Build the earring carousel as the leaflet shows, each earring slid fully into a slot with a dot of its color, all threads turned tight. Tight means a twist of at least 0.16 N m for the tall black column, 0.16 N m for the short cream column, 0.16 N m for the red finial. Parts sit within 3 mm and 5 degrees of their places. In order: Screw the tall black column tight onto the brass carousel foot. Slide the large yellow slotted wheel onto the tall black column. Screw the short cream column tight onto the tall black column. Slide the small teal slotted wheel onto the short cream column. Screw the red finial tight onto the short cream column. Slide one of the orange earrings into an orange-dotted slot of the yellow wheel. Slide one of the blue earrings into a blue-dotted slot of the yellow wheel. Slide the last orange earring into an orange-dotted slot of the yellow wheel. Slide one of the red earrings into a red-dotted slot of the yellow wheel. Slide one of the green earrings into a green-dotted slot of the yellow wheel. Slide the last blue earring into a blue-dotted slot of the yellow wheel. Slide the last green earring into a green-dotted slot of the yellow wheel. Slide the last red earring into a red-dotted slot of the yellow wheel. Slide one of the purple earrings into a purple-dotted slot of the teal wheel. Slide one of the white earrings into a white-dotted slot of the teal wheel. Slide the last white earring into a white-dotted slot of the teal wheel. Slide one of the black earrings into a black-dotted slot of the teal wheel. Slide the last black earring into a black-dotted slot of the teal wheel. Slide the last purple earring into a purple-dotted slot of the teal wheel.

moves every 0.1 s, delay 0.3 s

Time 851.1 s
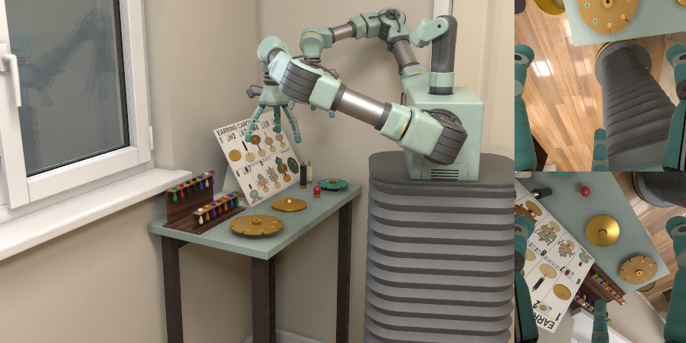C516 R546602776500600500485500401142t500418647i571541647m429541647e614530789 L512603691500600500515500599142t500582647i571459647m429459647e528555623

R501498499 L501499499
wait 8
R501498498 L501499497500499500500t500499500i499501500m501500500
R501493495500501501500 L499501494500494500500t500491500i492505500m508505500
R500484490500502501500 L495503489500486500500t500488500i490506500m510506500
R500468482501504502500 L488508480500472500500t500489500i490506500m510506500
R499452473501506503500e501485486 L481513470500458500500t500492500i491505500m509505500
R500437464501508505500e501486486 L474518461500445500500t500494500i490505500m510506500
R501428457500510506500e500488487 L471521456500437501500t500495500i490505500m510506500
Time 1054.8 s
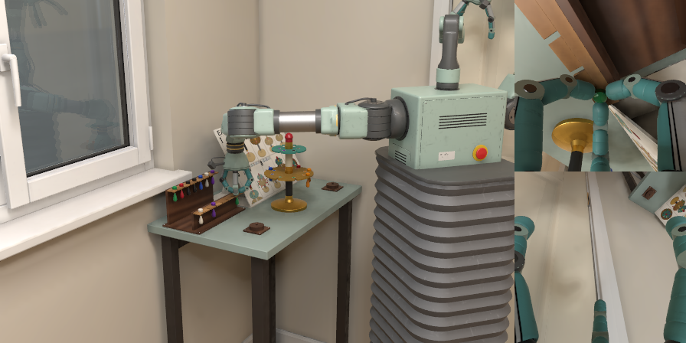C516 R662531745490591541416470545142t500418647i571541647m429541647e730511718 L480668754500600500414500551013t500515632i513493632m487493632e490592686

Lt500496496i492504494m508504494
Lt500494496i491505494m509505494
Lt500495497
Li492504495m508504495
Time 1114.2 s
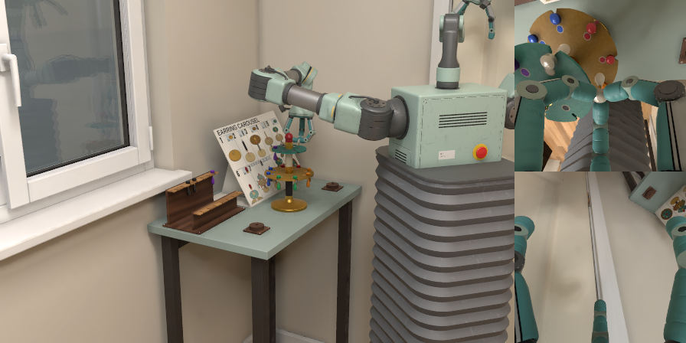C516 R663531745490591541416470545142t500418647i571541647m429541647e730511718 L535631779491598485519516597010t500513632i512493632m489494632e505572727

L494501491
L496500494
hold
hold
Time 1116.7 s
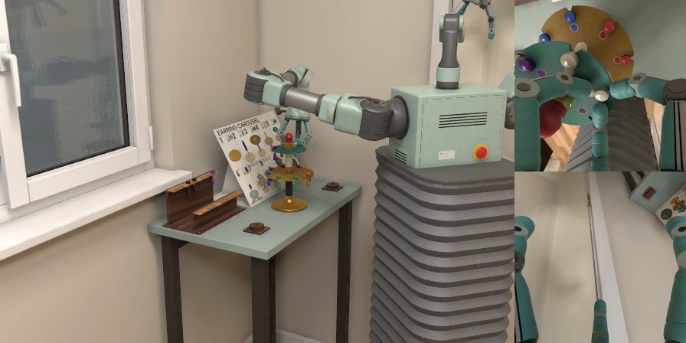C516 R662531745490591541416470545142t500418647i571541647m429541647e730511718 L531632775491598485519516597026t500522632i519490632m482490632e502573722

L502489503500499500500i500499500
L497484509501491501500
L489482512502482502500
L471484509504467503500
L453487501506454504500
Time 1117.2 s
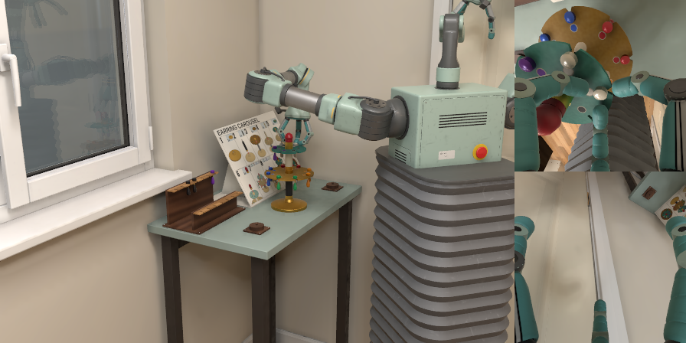C516 R662531745490591541416470545142t500418647i571541647m429541647e730511718 L532630776491599485518516597028t500523633i520489632m481489633e503571723

L435492489507444505500
L424498479508440505500
L420506470507439505500
L419512465507440504500
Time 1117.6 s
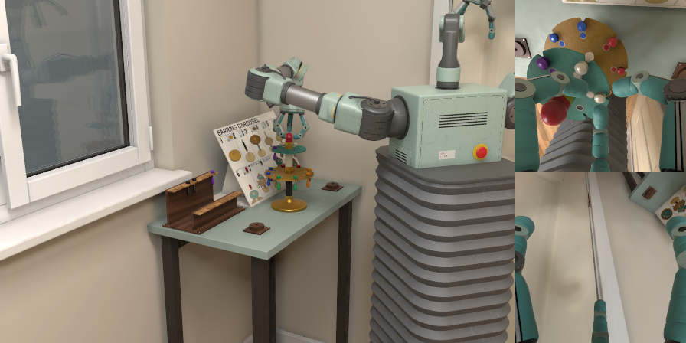C516 R663531745489591541416470545142t500418647i571541647m429541647e730511718 L523626778493599486483512598028t500523633i520489632m481489633e501571719

L420517462506442504500
L421519461506444503500
L422522459506445503500
L423523459505446502500
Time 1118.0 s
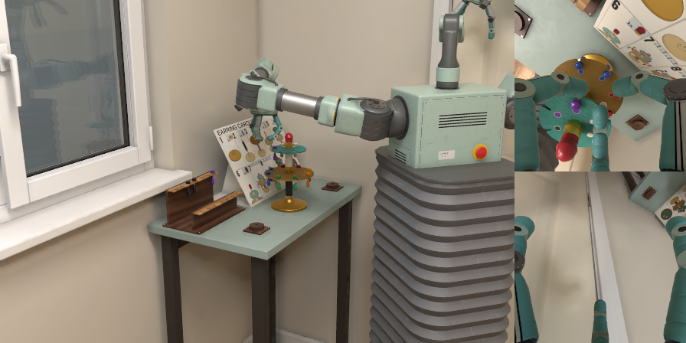C516 R662531744490591541416470545142t500418647i571541647m429541647e730511718 L497628770496600491425503566028t500523633i520489632m481489633e494577704

L423524458505446501500
L425525459504448501500
L431528462504452501500
L441532467503459500500
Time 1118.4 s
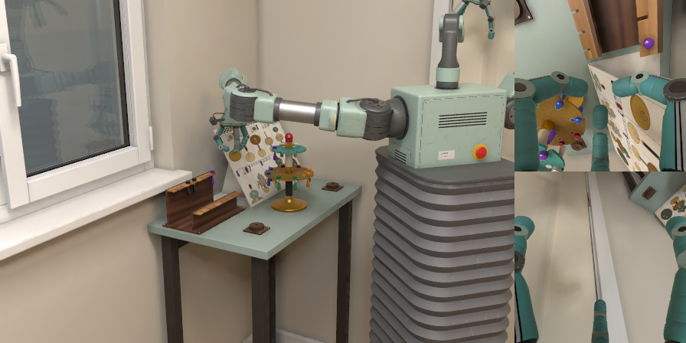C516 R662531745490591541416470545142t500418647i571541647m429541647e730511718 L472635758499600495401499512028t500523633i520489632m481489633e491584692

L458534476503471500500
L476533485502482500500
L490526493501492501500
L498517497
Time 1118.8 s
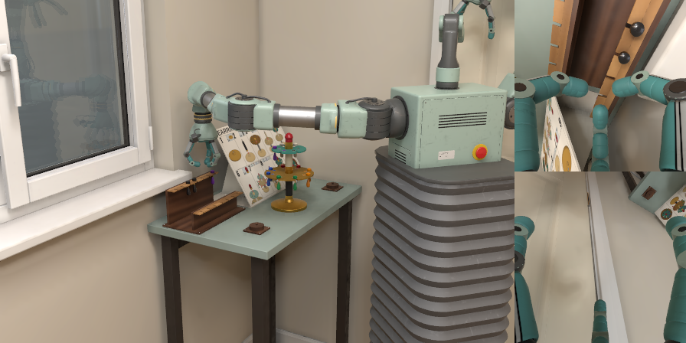C516 R662531745490591541416470545142t500418647i571541647m429541647e731511718 L450645747501600499408500461028t500523633i520489632m481489633e491588690

L500508499
hold
Lm499499500
hold
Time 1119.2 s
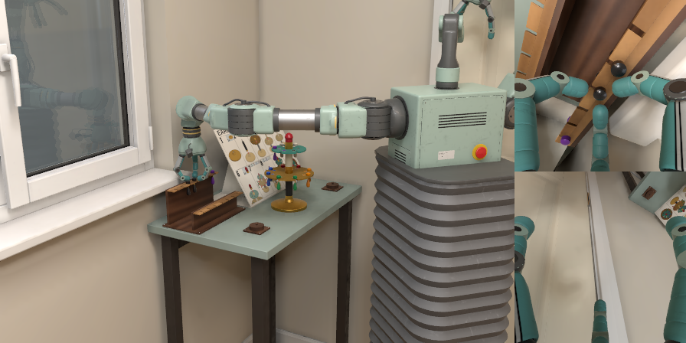C516 R662531745490591541416470545142t500418647i571541647m429541647e731511718 L445654744500600500413500451028t500523633i520489632m481489633e491591690

hold
L502500500t500495500i496502500m504502500
L503500500
hold
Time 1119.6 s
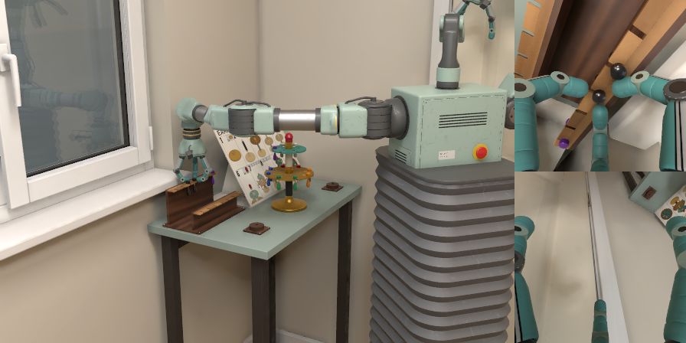C516 R662531745490591541416470545142t500418647i571541647m429541647e730511718 L445654744500600500413500451028t500522632i520489632m481489632e491591690

Lt500497501i496502501m503502501
Li496502500m503502501
Lt500497501i496503500m503502501
Lt500497501i500500499m504502501
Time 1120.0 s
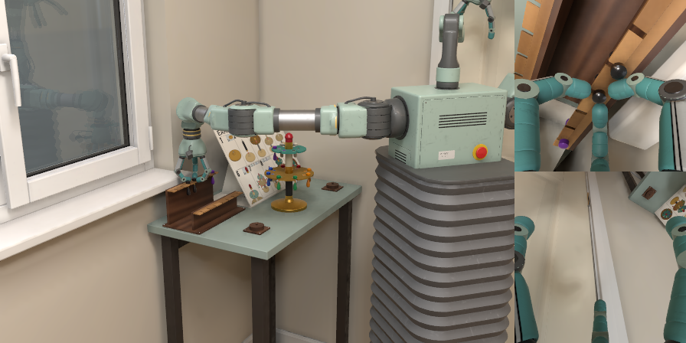C516 R662531745490591541416470545142t500418647i571541647m429541647e730511718 L445654744500600501413500451020t500517632i516491632m485491632e491591690

Lt500496500m504502500
Lt500496500i500500499m504502500
L502499500t500499499i496503498m502502498
L502496500t500498498i492505496m505504496
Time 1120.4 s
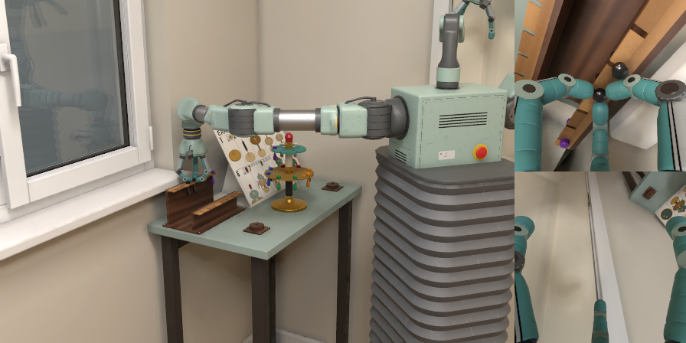C516 R663531745490591541416470545142t500418647i571541647m429541647e730511718 L446654744500600501413500451013t500514632i514492633m488493632e491591690

L503493499t500496496i489506493m507505494
L507492496
L513493493t500497497i492504495m505503496
L524494488t500497498i493504496
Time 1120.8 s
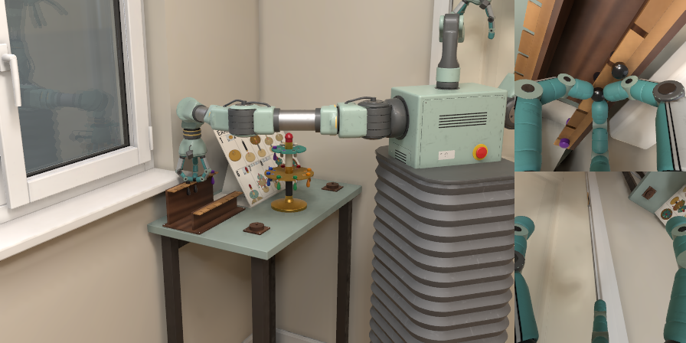C516 R662531745490591541416470545142t500418647i571541647m429541647e730511718 L446654744500600500413500451011t500513632i514492633m490494632e491591690

L534493486
L547488486500499501500t500496498
L559483488501499502500
L568477491501499502500
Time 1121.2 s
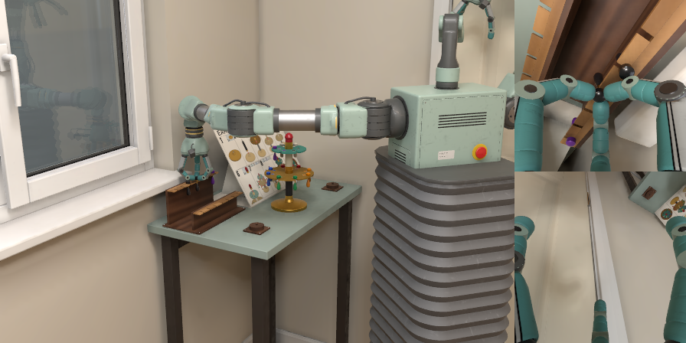C516 R662531745490591541416470545142t500418647i571541647m429541647e731511718 L450652742500600500413500451010t500513631i513493632m490495631e490591683

L573474494501499502500t500495497i492505495m507503496
L576471497501499502500
L576470498501498503500
L576470499501498503500
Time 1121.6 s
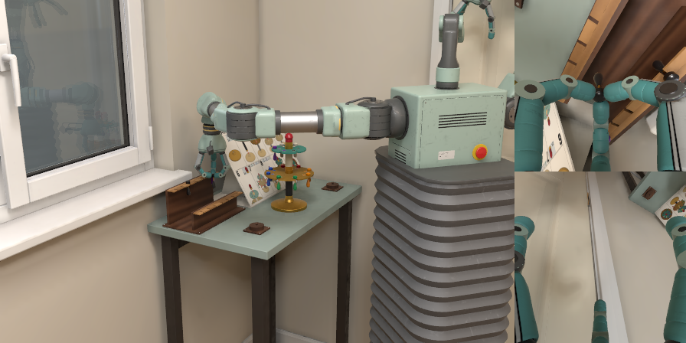C516 R662531744490591541416470545142t500418647i571541647m429541647e731511718 L467647739498600501413498450010t500513631i513493632m490495631e491590670

L576471500501498503500
L577473502501498502500
L578475504501498502500
L579479507501498503500e498488540
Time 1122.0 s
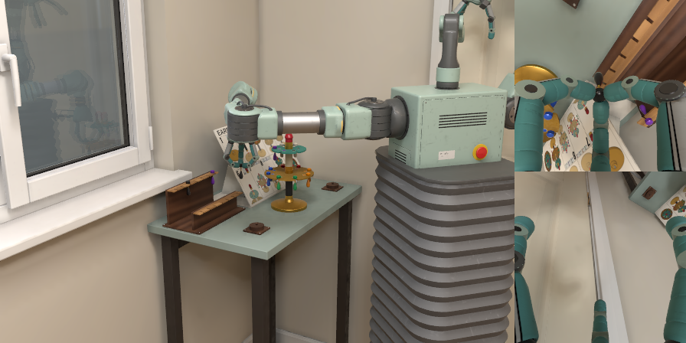C516 R662531745490591541416470545142t500418647i571541647m429541647e730511718 L491638738494600502415496448010t500513631i513493632m490495631e491589668

L579483510500498503500
L578488517500497503500
L575492524499496503500
L568497536499495503500
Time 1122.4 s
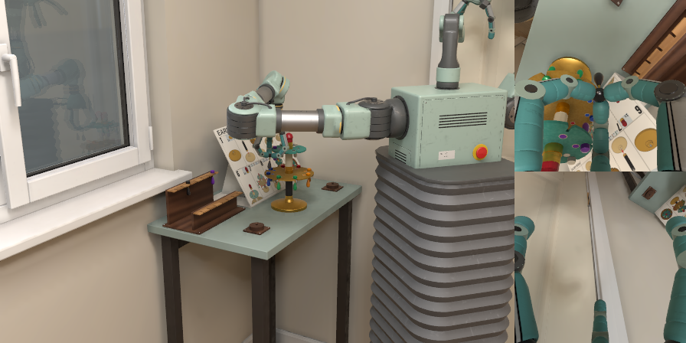C516 R662531745490591541416470545142t500418647i571541647m429541647e730510718 L515631740490599504416494446010t500513631i513493632m490495631e490586678

L559501545499494503500
L542503550499494503500
L525504548500495503500
L507503536500496502500
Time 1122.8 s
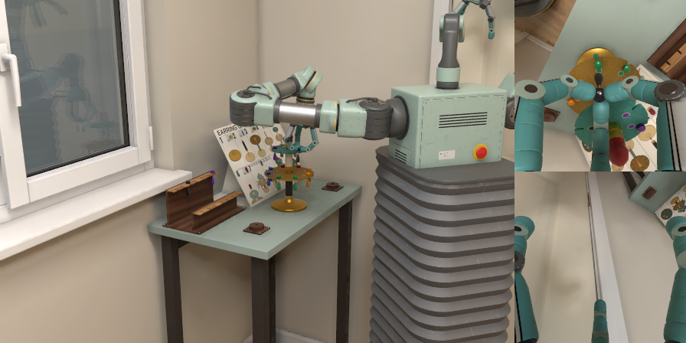C516 R662531745490591541416470545142t500418647i571541647m429541647e730510718 L537629748486599502419490443010t500513631i513493632m490495631e494582706

L495502523
L491501511i493506494
hold
hold
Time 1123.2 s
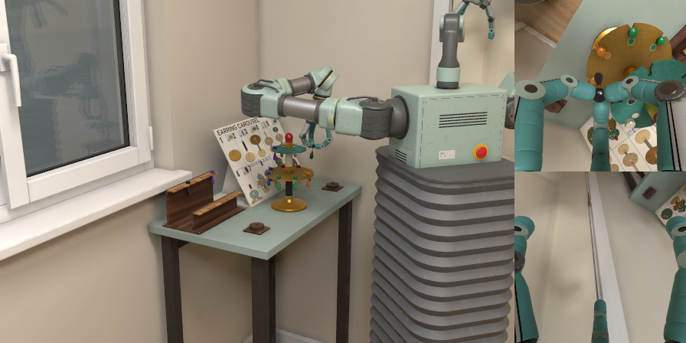C516 R663531745490591541416470545142t500418647i571541647m429541647e730510718 L545631762483598500422487438010t500513631i513493632m490495631e500582721

hold
hold
hold
hold
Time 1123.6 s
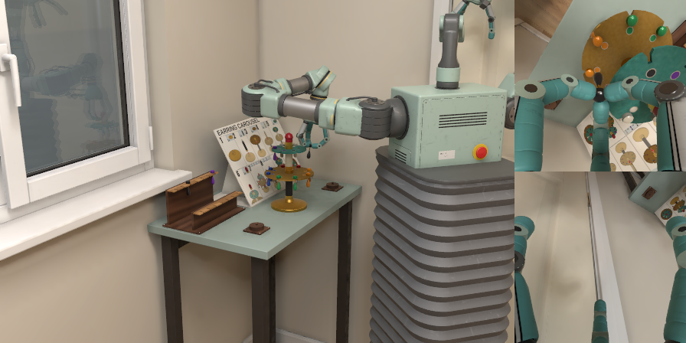C516 R662531744490591541416470545142t500418647i571541647m429541647e730510718 L543631764483599501423487438010t500513631i513494632m490495631e500582720

L501498499
L502498500
hold
hold
hold
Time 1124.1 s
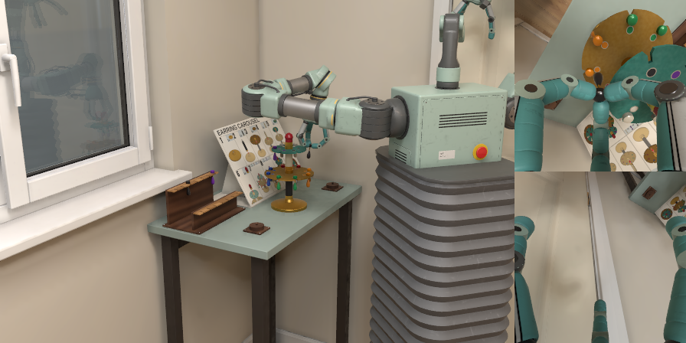C516 R662531745490591541416470545142t500418647i571541647m429541647e730510718 L543631764483598501423487438010t500513631i513494632m490495631e500582720

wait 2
L496499498
L491499498
L486500499
L484500499
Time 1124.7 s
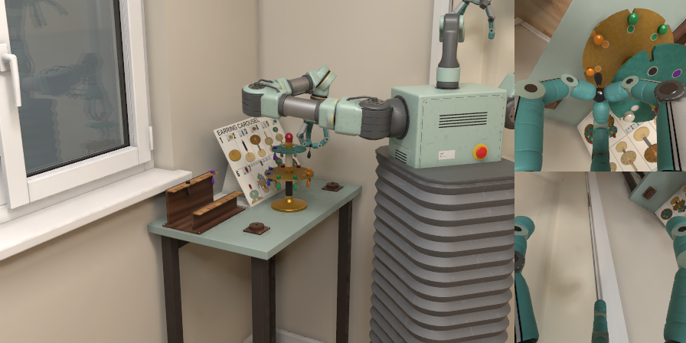C516 R662531745490591541416470545142t500418647i571541647m429541647e730510718 L543631765483598501423487438010t500513631i513494632m490495631e500582720

L486501500
L489501500
L494500500
hold
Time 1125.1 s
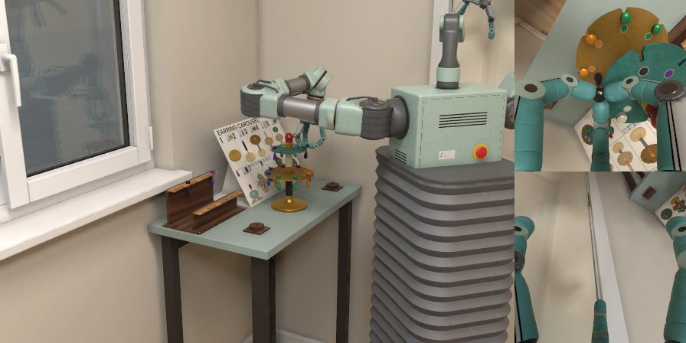C516 R662531745490591541416470545142t500418647i571541647m429541647e730510718 L539631765483599501423487438010t500513631i513494632m490495631e498582717

hold
hold
Lt500498499i496503498m503502499
Lt500499500i499500500m501500500
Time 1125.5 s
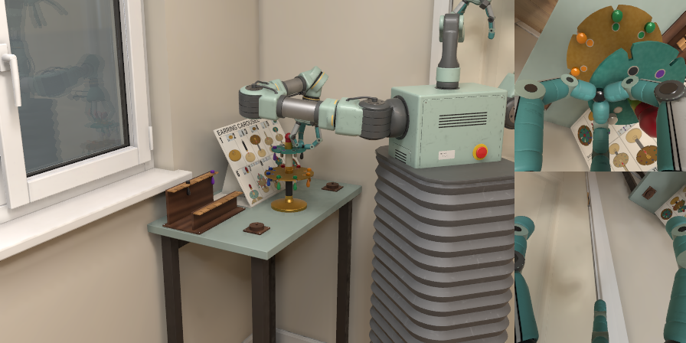C516 R662531745490591541416470545142t500418647i571541647m429541647e730510718 L537632765483599501423487438010t500513631i513494631m490495631e498582716

Lt500502500i501499500m499499500
Lt500503499i502499499m498498499
Lt500504499i503499499m497498499
Lt500507500i506497500m492495500
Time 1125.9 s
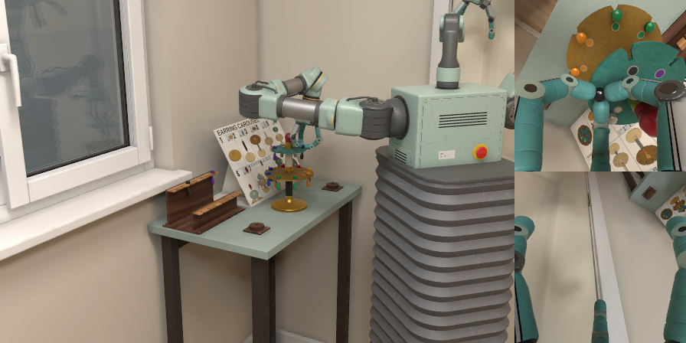C516 R662531745490591541416470545142t500418647i571541647m429541647e730510718 L537632765483599501423487438011t500514632i514493632m489495632e498582716

Lt500506501i504497501
Lm495496501
hold
Lm499499501
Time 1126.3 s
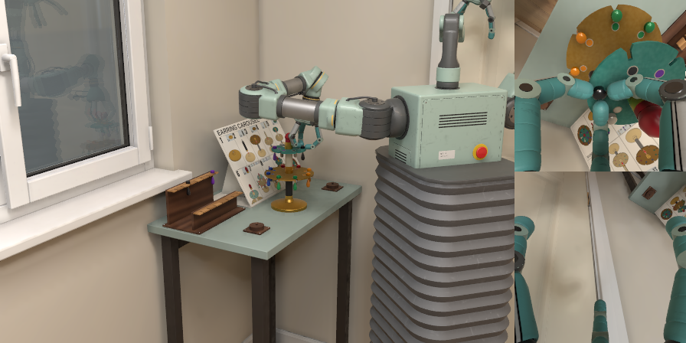C516 R662531745490591541416470545142t500418647i571541647m429541647e730510718 L537632765483598501423487438021t500519631i518491631m485492631e498582716

L502496499
L504491498
L506486493500503500500
L508483483499507500500
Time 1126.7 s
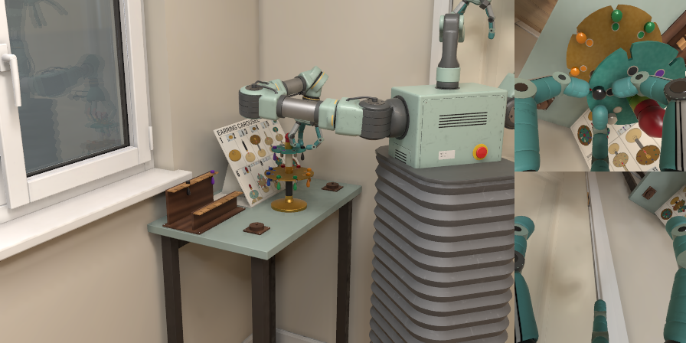C516 R662531745490591541416470545142t500418647i571541647m429541647e730510718 L537632765483598501423487438027t500522632i519490632m481489632e498582716

L502483469499514499500
L488484453499521499500
L468488445499524498500
L450493444499522498500
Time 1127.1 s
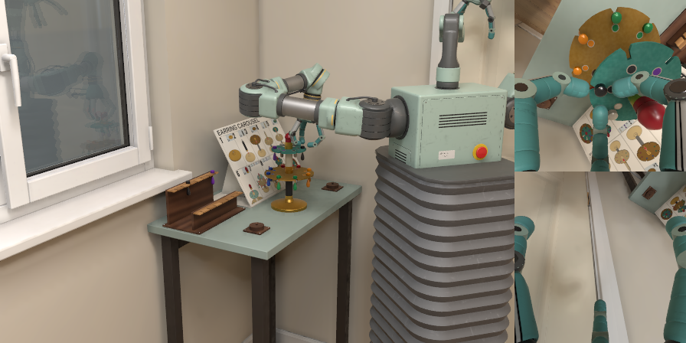C516 R662531745490591541416470545142t500418647i571541647m429541647e730510718 L538628762483599501420487441028t500522632i519490632m481489633e497580714

L435500453499516497500
L425506465499509497500
L418511477499503496500
L415514486499498496500
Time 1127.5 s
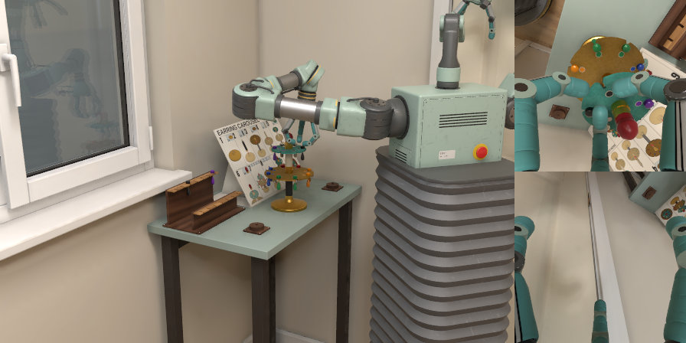C516 R663531744490591541416470545142t500418647i571541647m429541647e730510718 L528625747485599504408488462028t500522632i519490632m481489633e491581689

L413517491499496496500
L413518494499494497500
L412520494499494497500
L413520495499493497500
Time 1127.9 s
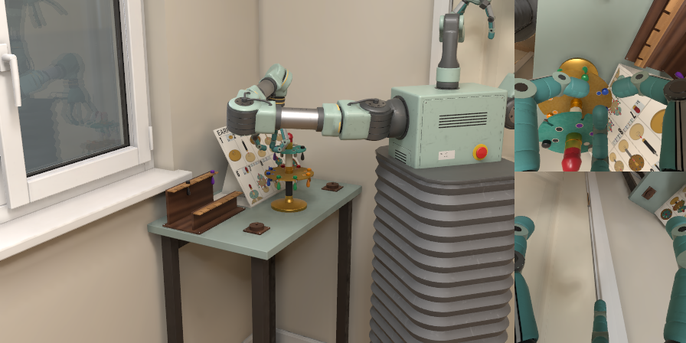C516 R662531745490591541416470545142t500418647i571541647m429541647e730511719 L503628739491600504406493466028t500522632i519490632m481489633e491587670

L413521496499493497500
L413522497499493497500
L417525498499493498500e498497538
L424529498499494498500e498498546
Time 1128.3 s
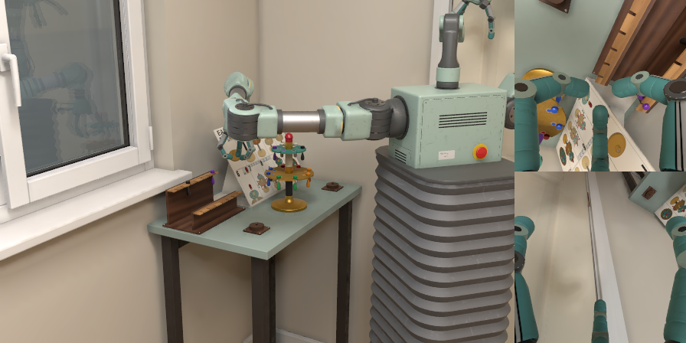C516 R662531745490591541416470545142t500418647i571541647m429541647e730511718 L475635737496600502409497459028t500522632i519490632m481489633e491588669

L441532499499495499500
L461532500
L481528501
L493521501
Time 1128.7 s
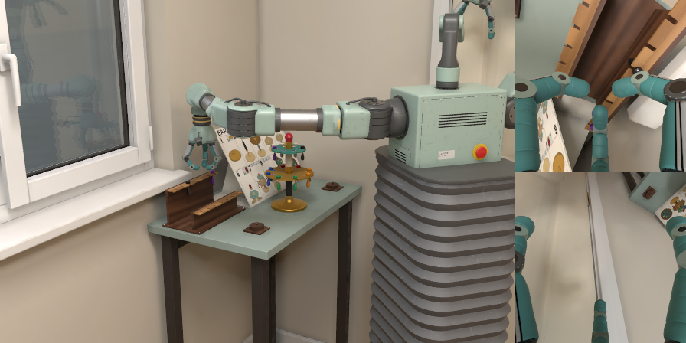C516 R662531745490591541416470545142t500418647i571541647m429541647e731511718 L449644737500600501412501453028t500522632i519490632m481489633e490588681

L499513500
hold
hold
hold
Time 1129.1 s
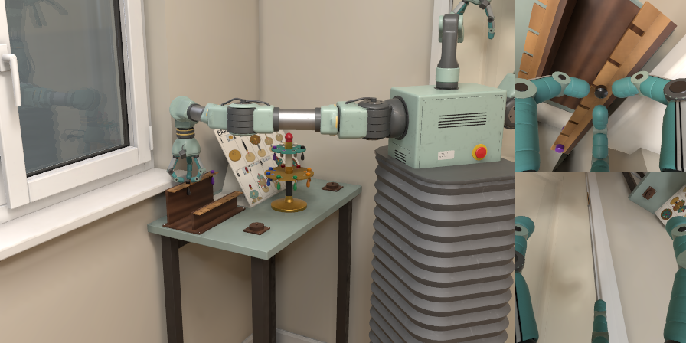C516 R662531745490591541416470545142t500418647i571541647m429541647e731511718 L441653737500600500413500451028t500522632i519490632m481489633e490590686

Lt500500501
hold
Lt500496501i497502501m503502501
L502500500t500495501i496502501m504502501
Li496502500
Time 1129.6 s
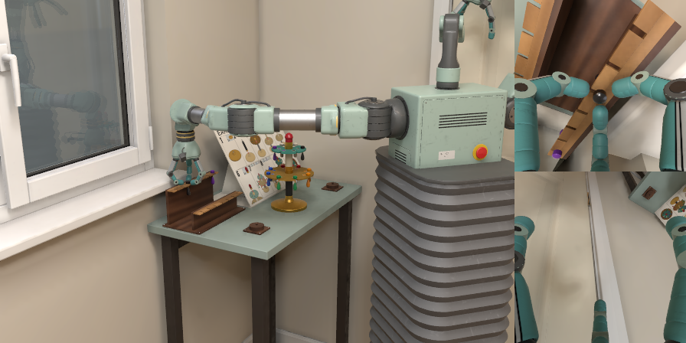C516 R662531745490591541416470545142t500418647i571541647m429541647e730511718 L441654737500600500413500451027t500522632i519490632m481489632e490590686

Lt500496500i495502499m504503500
L502500500t500497500i495503500m504503500
Lt500497500i499500500m504503500
Lt500497500m499499500
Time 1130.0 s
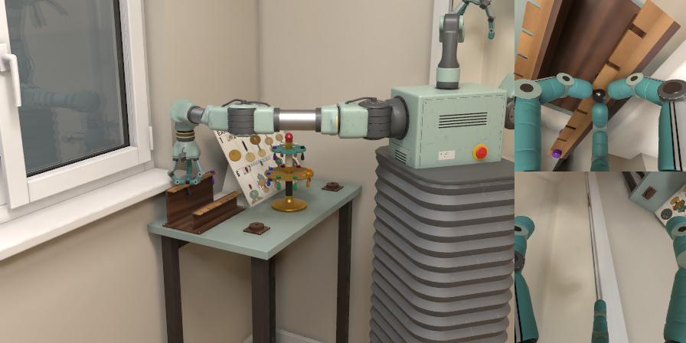C516 R662531745490591541416470545142t500418647i571541647m429541647e730511718 L441654737499600501413500451018t500517632i515491633m485491632e490590686

Lt500496501i500500499
hold
Lt500497501
Lt500500499i496503497m503502499
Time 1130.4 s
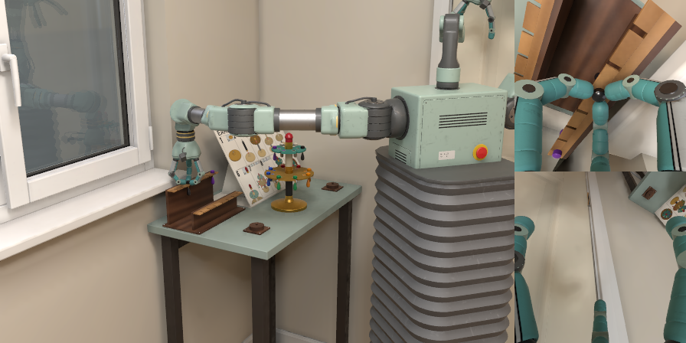C516 R662531745490591541416470545142t500418647i571541647m429541647e730511718 L441654737500600500413500451014t500513632i515491633m487492632e490590686

Lt500499498i492505495m507504496
Lt500497496i489506492m510506494
Li490505493m507504495
Lt500497498m506503497
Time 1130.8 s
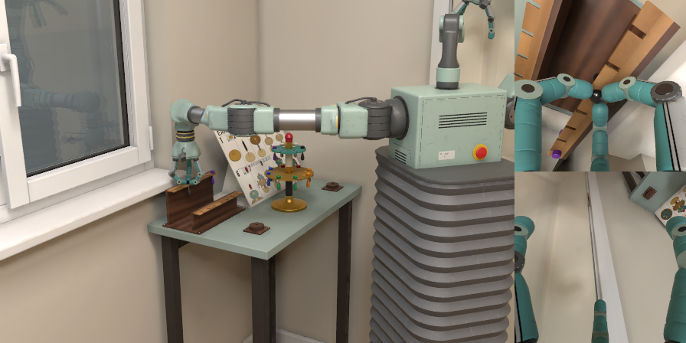C516 R662531745490591541416470545142t500418647i571541647m429541647e730511718 L441654737500600500413500451012t500511631i515492633m488493631e490590686

Li490504494
hold
hold
hold
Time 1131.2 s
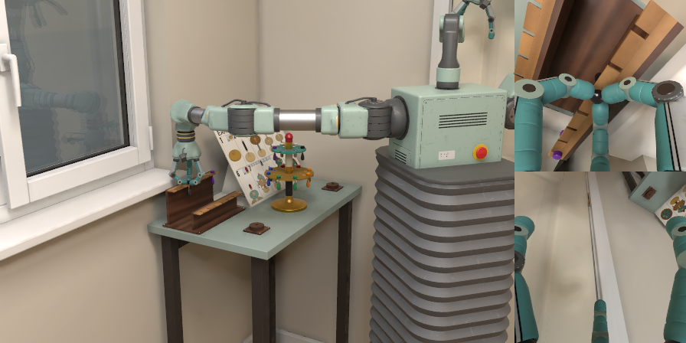C516 R662531745490591541416470545142t500418647i571541647m429541647e730511718 L441654737500600500413500451010t500511630i514493632m489494631e490590686

hold
L501497501
L501494501
L502491500
L507490497i490505494
L515492493m506503496
L527493488
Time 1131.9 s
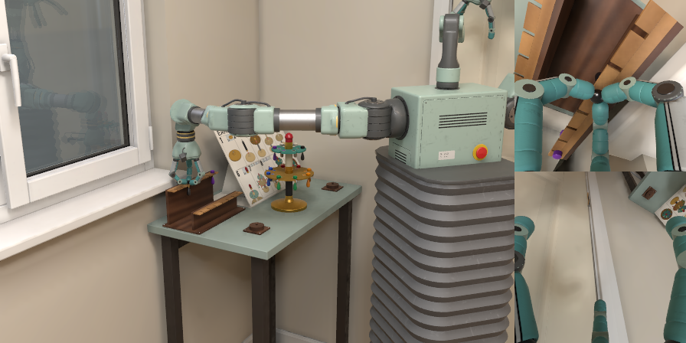C516 R662531745490591541416470545142t500418647i571541647m429541647e730511718 L441654737500600500413500451010t500511630i514493632m489494631e490590686

L540492486501501500500i492504495
L555487488502502500500
L568482493503503501500
L576478499503504501500
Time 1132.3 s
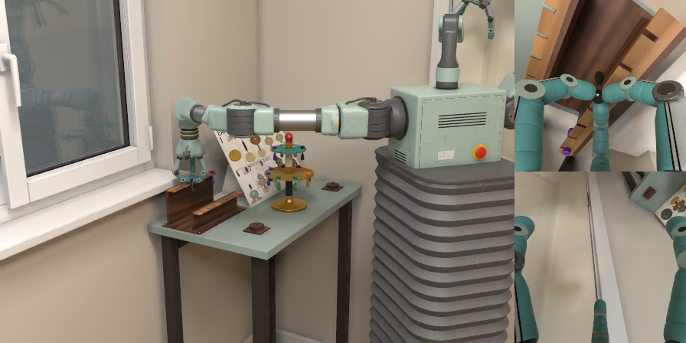C516 R662531745490591541416470545142t500418647i571541647m429541647e731511718 L447652734499600500413500451009t500511631i513493632m488494631e490590678

L580475504504504502500
L580474506504505502500
L580474508504505502500
L580474508504505501500
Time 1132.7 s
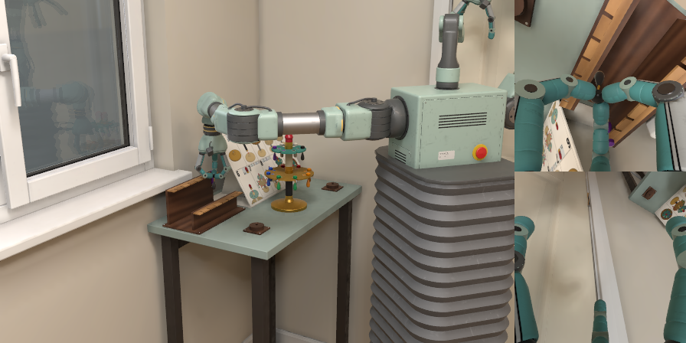C516 R662531744490591541416470545142t500418647i571541647m429541647e731511718 L469646733498600504411500454009t500511631i513493632m488494631e492590664

L580473509504505501500
L580473510504505501500
L581474512504506502500
L581478515503506502500
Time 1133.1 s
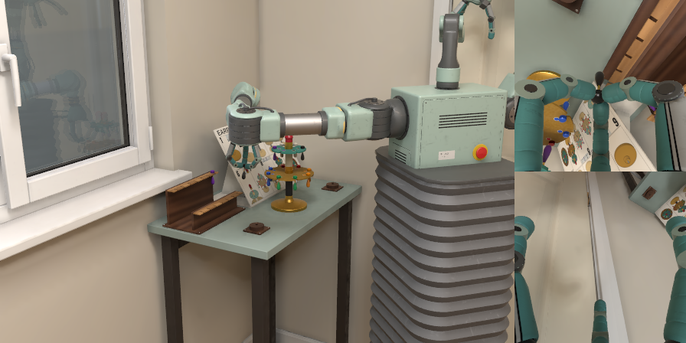C516 R662531745490591541416470545142t500418647i571541647m429541647e730511718 L494638736495600509409499459009t500511631i513493632m488494631e492590661

L580483517503505502500e495486551
L571490520503504502500e497485558
L559496523502503502500e499483558
L539500524502503501500e502490549
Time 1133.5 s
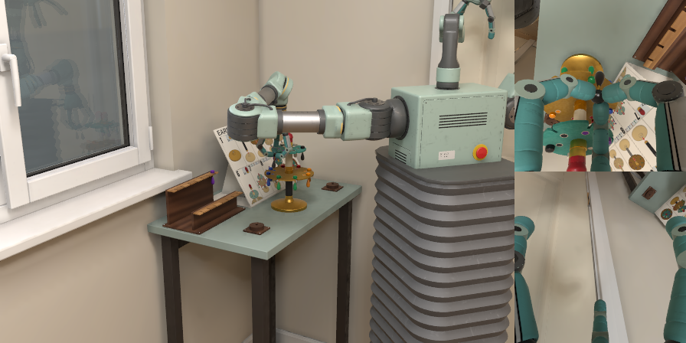C516 R662531745490591541416470545142t500418647i571541647m429541647e730511718 L519631740493599513407498464009t500511631i513493632m488494631e491587672

L521501522e502494534
L508501515
hold
hold
